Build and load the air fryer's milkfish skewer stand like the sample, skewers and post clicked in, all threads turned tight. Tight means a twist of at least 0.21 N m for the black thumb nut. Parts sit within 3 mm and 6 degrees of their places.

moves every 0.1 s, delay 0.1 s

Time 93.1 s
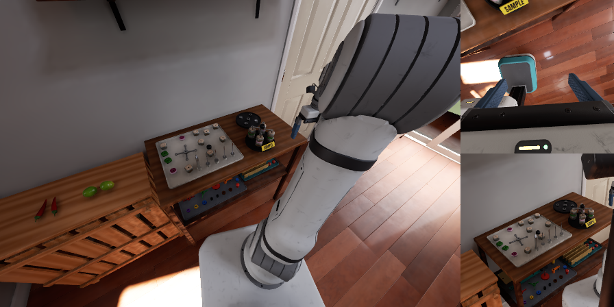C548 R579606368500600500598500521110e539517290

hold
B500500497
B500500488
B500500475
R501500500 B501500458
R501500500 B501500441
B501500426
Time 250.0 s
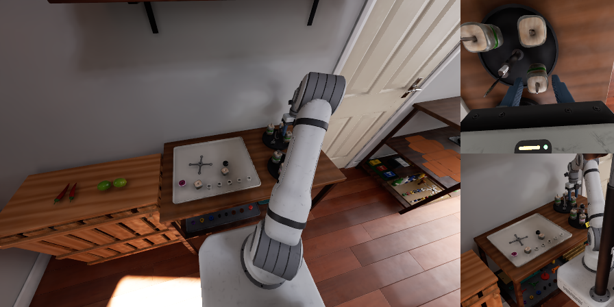C548 R584648418500600499599500515051e555547340

R500483500
R495470497
R487462491500498500500
R474466484500496500500
R462479477500495500500
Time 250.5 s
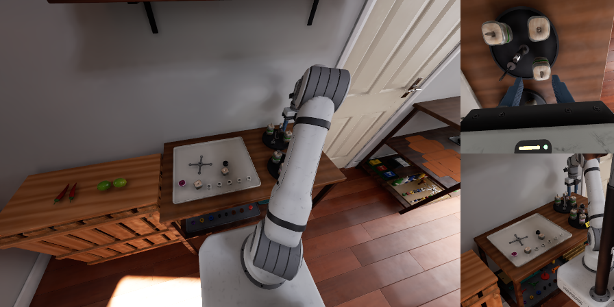C548 R579634415500600500598500517051e551540334

R454491473500494500500
R451496471500494500500
R451497470500493500500
R451499470500492500500
R452504471500492500500
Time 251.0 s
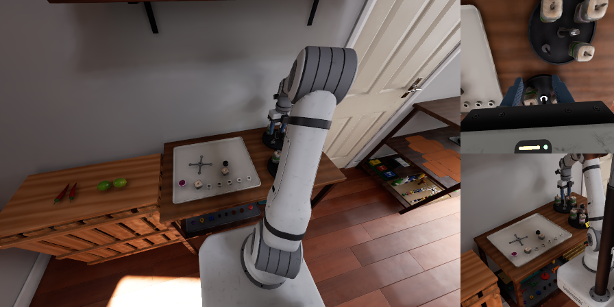C548 R558632402500600500596499527051e541530323

R452510471499493501500
R453514472499494501500
R453515472500494501500
R453514472500493500500
R453515471500493500500
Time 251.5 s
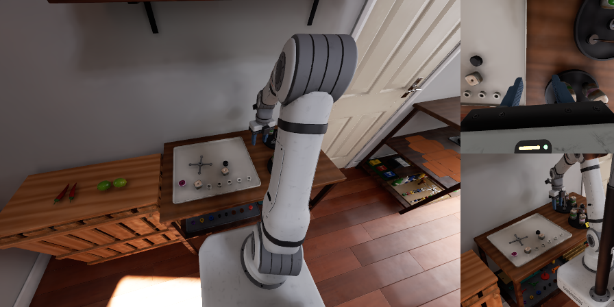C548 R534637388500600500592500538051e532524313

R453515472500493500500
R453515472500493501500
R453514472499493501500
R453515471499494501500
R454515472500494500500
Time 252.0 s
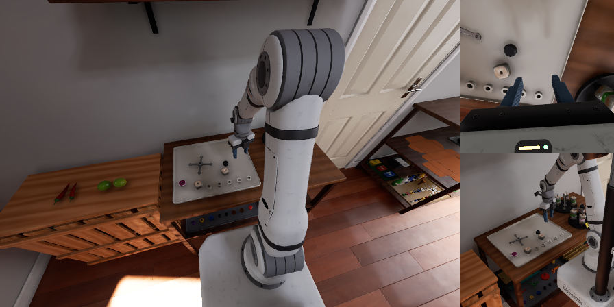C548 R508645373500600500587500550051e521522307

R456515473500494500500
R465515479500495501500
R479518488499497501500
R492515495
R498508499
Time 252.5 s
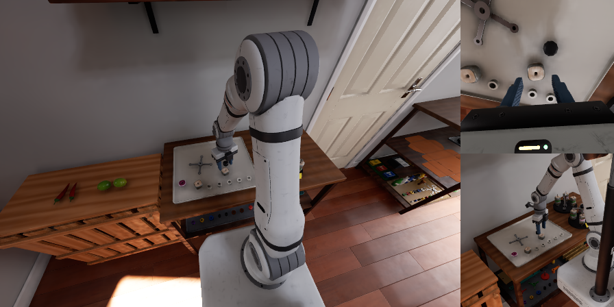C548 R494653364500600500583500556051e515522307

hold
hold
hold
R500507500501500500494
R500514500
R500518500
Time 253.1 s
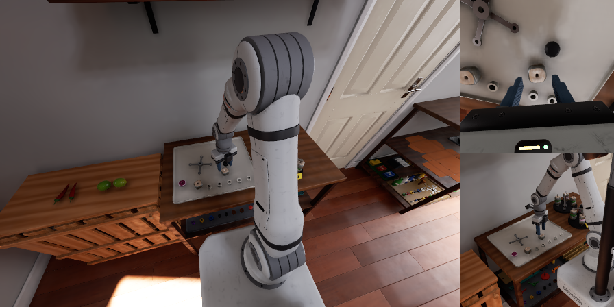C548 R493656364500600500583500556051e513524311

R500515501
R500513500
R500511500
hold
R500502500
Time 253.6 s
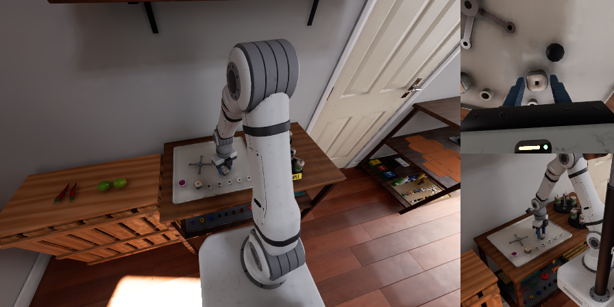C548 R493662364500600500583500556045e512526315

hold
hold
hold
R500500500500500500497
R500500500500500500496
hold
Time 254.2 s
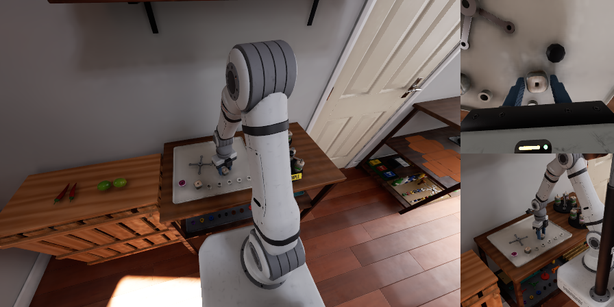C548 R493663364500600500583500556045e512527315

R500500500500500500497
hold
R500500499500500500497
hold
hold
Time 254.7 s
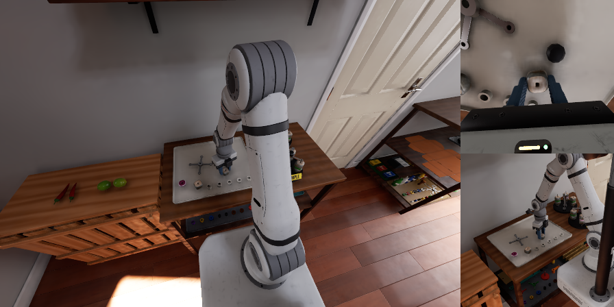C548 R493663364500600500583500556036e512527315

R500493501
R501482501
R509473507500501500500
R523471516500504500500
R536474526500507500500
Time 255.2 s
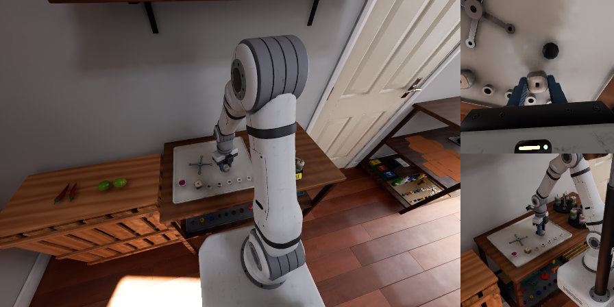C548 R495655366500600500583500555036e514524312

R543478531500508500500
R545481532500508500500
R545483532500508500500
R545483533500508499500
R545483533500508499500
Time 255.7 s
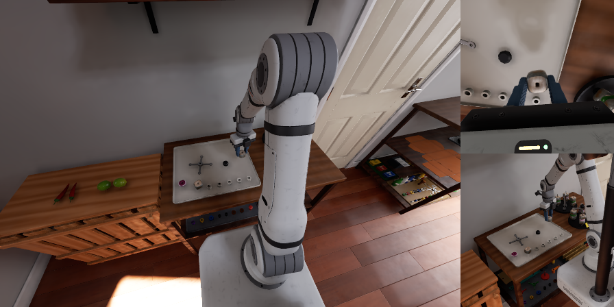C548 R519644382499600500591500542036e525524313

R546482533500508499500
R546482532500508500500
R545482532500508500500
R545482533500508500500
R545483533500508499500
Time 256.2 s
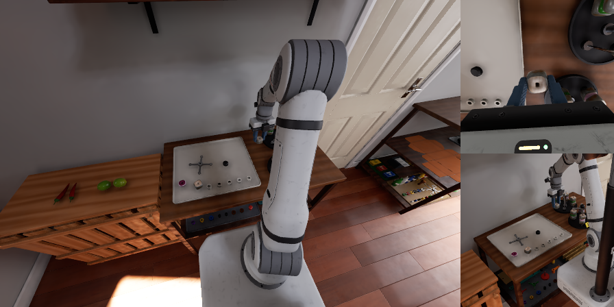C548 R540636397499600500595501530036e532526318

R546483533501508499500
R544484531501508499500
R541486530500508500500
R532495524500506500500
R519508514
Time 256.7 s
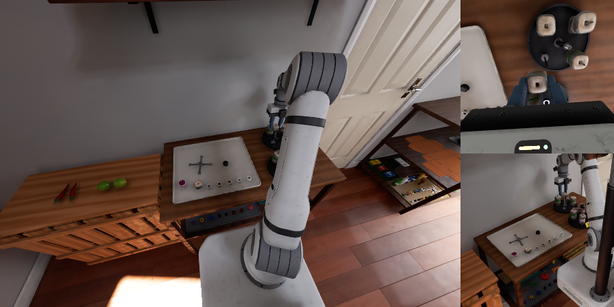C548 R561629413500600500599500517036e541533328

R508513505
hold
hold
hold
R499500500500501500500
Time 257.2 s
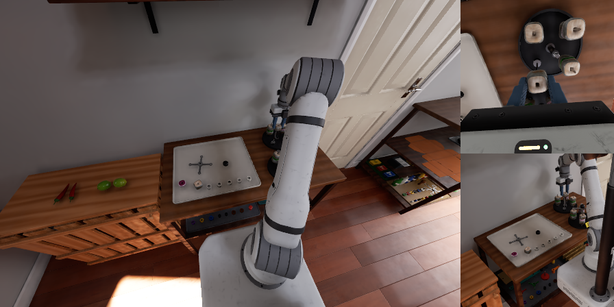C548 R565632415500600500599500516036e544537332

hold
R500500500
R500500499
R500505499
R500511499
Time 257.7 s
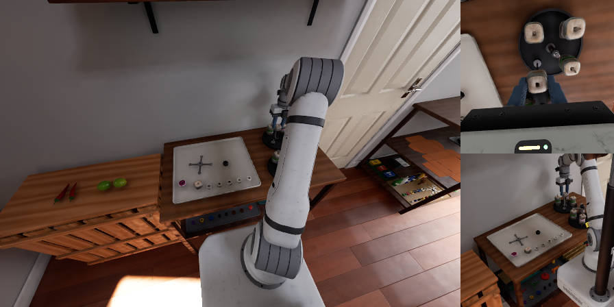C548 R565632415500600500599500515036e544537332

R500515500
R500516500
R500520500
R500526500
R500531500
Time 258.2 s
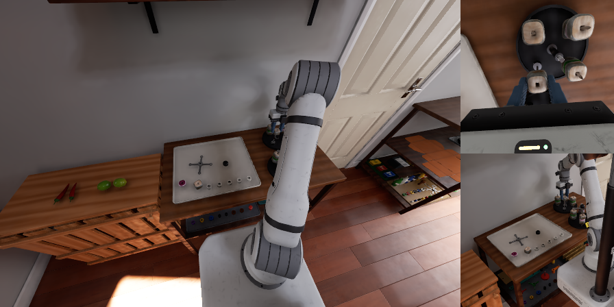C548 R565641415500600500599500515036e545539334

R500532500
R500528500
R500521500
R500515500
R500510500
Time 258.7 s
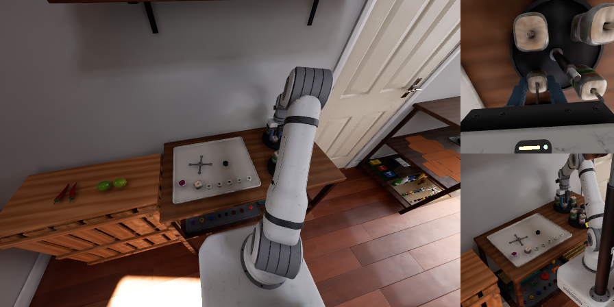C548 R565655415500600500599500515036e546544339

R500505500
hold
hold
R500500500500500500506
hold
hold
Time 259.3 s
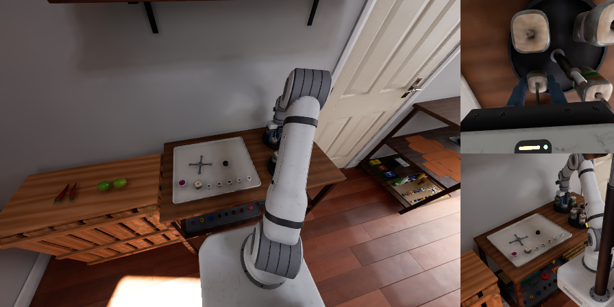C548 R565657415500600500599500515036e546545340

hold
R500493499
R500481499
R500465499
R500452500
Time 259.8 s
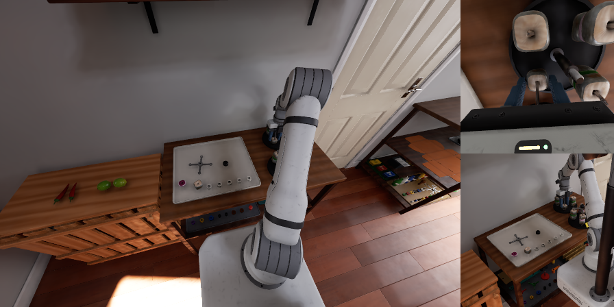C548 R565654415500600500599500515042e546544339

R491451495
R476460487500499500500
R461476478500497500500
R453491473500497500500
R449503471500497500500
